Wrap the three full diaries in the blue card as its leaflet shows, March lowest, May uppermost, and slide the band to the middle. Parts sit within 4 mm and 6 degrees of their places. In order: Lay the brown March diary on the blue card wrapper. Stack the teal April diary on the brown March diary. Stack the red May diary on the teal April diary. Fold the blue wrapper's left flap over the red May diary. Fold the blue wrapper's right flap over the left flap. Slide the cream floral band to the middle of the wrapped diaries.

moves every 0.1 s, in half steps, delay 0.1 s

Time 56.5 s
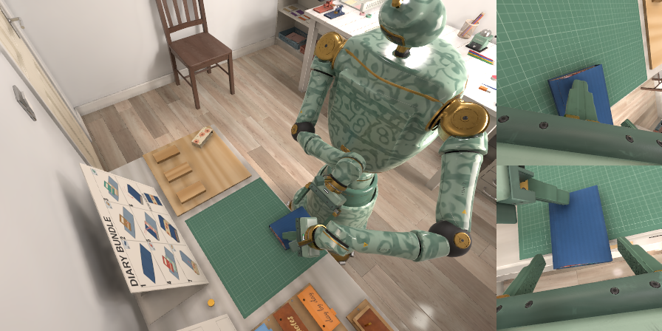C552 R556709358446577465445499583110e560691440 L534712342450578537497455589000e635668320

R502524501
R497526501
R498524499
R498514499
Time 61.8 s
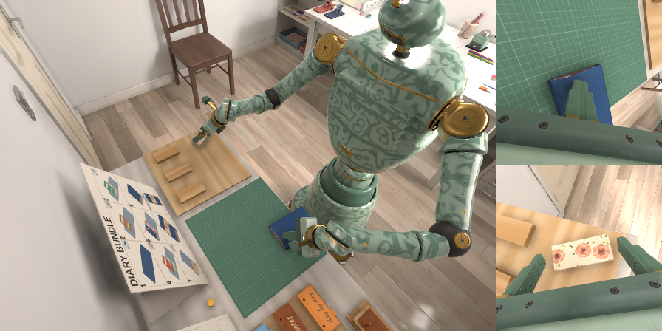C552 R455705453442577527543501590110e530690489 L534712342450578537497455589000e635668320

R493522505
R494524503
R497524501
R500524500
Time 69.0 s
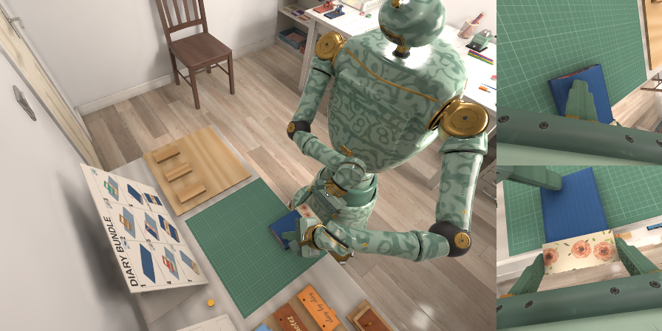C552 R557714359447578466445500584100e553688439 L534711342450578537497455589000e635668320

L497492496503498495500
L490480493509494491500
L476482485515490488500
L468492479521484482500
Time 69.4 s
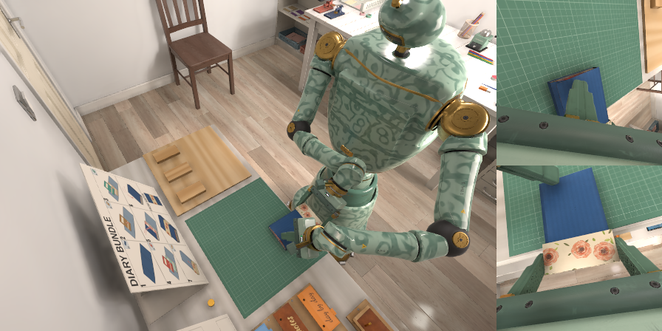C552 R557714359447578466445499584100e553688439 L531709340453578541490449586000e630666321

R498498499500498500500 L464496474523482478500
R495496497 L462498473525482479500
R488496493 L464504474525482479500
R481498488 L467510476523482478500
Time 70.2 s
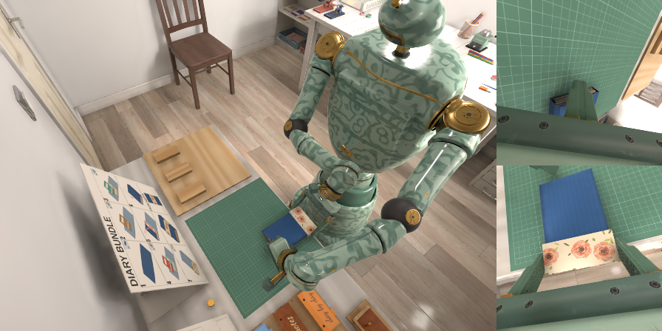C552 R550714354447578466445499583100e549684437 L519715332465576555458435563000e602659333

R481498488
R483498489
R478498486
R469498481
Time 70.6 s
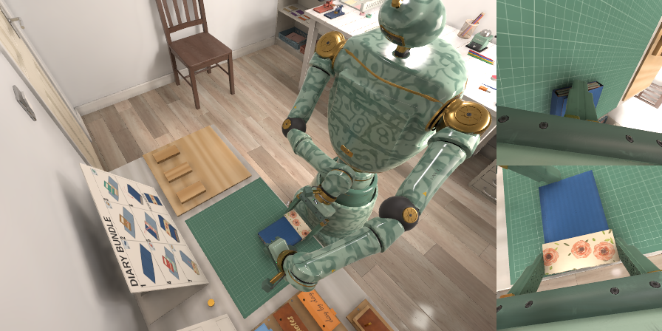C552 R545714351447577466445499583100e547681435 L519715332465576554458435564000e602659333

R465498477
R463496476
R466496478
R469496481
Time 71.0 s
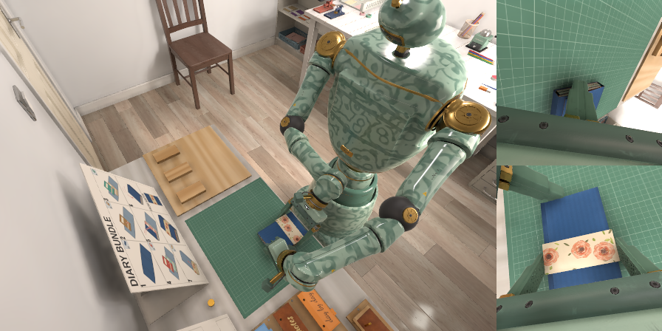C552 R537714345447578466445498583100e544676433 L519715332465576554458436564000e603659333

R478496486
R485496490
L502500501
hold
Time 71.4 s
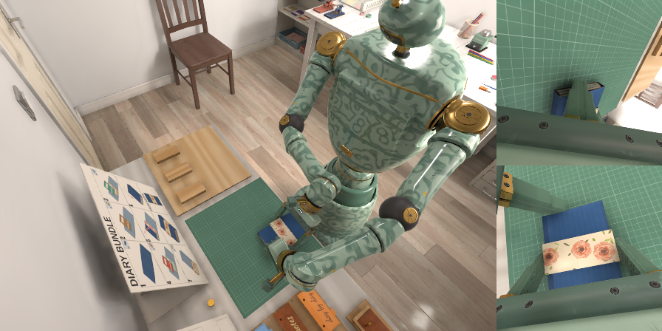C552 R534714343447578466445498583100e544674431 L519715332465576554458435564000e602659333

hold
R499500502
R500502500499500502510 L500498500
L495488493
R502500501 L490470485
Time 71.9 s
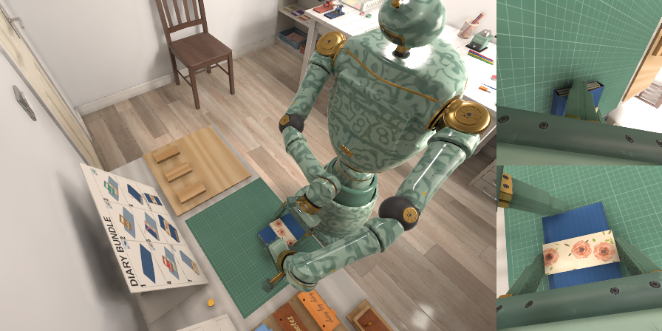C552 R534715343447577466445498583110e544674431 L519714331465576554458436564000e601657334

L495452479
R501498503 L505440473
R506482505 L521438461
R511466508 L534440452
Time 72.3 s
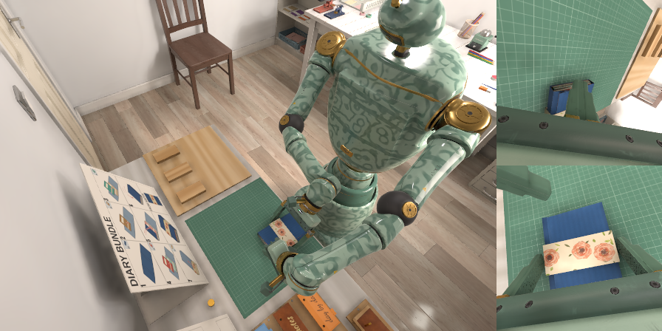C552 R534714343446577466445498583110e543674432 L519704326465577554458436564000e601651331

R517452511e493494501 L539450453
R520444513 L541462456
R522440514 L534472466
R524440515 L524480476
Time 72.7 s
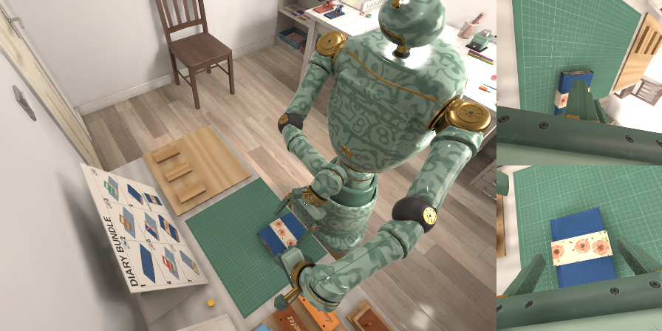C552 R537703346446577465444499583110e543674431 L527694315465577554457436564000e607648325

R519452512 L510490489
R513466509 L504496497
R506482505
hold
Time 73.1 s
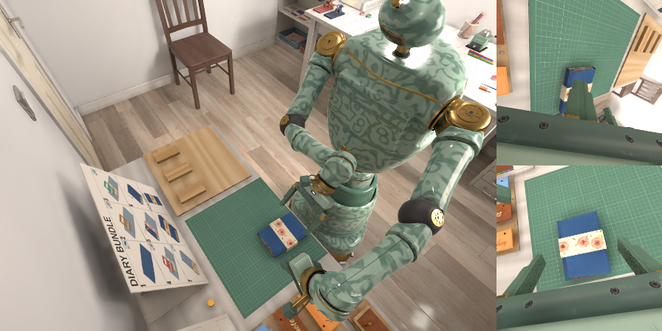C552 R541694348446577465444499583110e545674431 L529692313465577554458436564000e608647325

hold
hold
L499500502500500500540
L500500500500500500540
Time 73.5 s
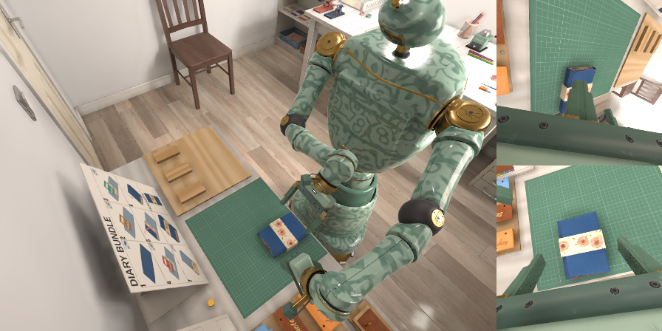C552 R541694348446577466445498583110e545674430 L529692313465577554457436564012e607647325

L502498501500500500540
L502498501500500500540
L502498501500498500540
L499498502500500500530
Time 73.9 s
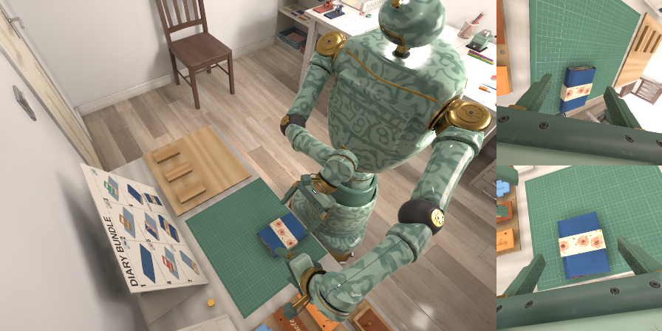C552 R541694348446577466445498583110e545674430 L529692313465577554457436563092e608648325

hold
hold
hold
hold
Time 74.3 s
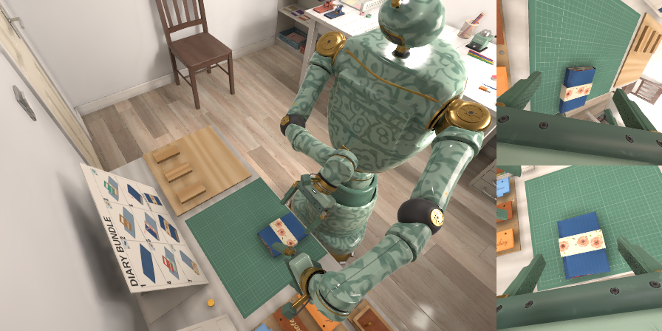C552 R541694348446577466445498583110e545674430 L529692313465577554457436564110e607647325

hold
hold
hold
hold
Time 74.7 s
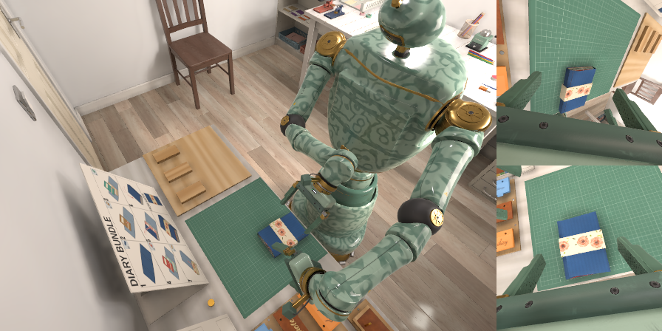C552 R541694348446577466445498583110e545674430 L529692313465577554457436564110e607647325

hold
hold
hold
hold
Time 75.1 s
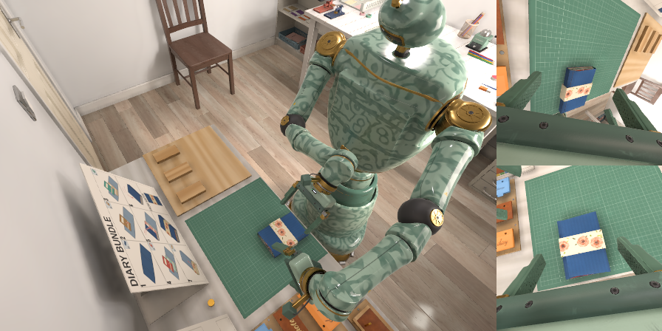C552 R541694348446577466445498583110e545674430 L529692313465577554457436564110e607647325

done
